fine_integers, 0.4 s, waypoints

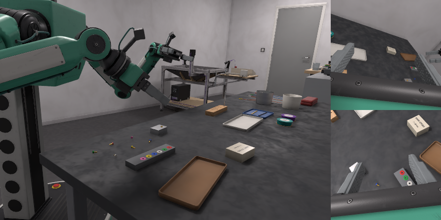R 525 -370 957, 70 39 -60, 45 -89 -5, 80. L 599 92 1056, 58 -81 -7, -77 -58 26, 110. Camera 564 -990 1081, -3 97 -25, 100 4 4
52529,-36952,95717,-25397,-5786,-12538,7986,59853,9226,105565,17541,-6245,14199,11000

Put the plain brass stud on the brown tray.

55334,-28897,90744,-26425,-6524,-11398,5985,59820,9217,105585,17518,-6251,14211,11000
